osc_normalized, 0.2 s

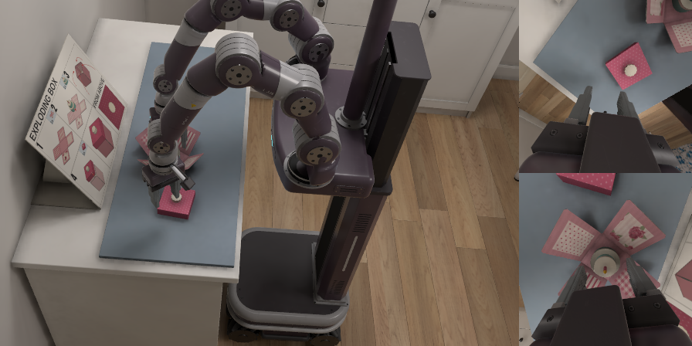R 441 -7 67, -3 14 -99, 96 29 1, 74. L 420 229 126, 0 0 -100, -79 -61 0, 48. Base. Camera 265 1143 1315, -6 -65 -76, -100 -2 9

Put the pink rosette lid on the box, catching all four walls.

[0.043, -0.084, 0.159, -0.044, -0.056, -0.001, -0.69, -0.014, -0.039, -0.006, 0.000, 0.000, 0.000, -0.02, 0.000, 0.000, 0.000]
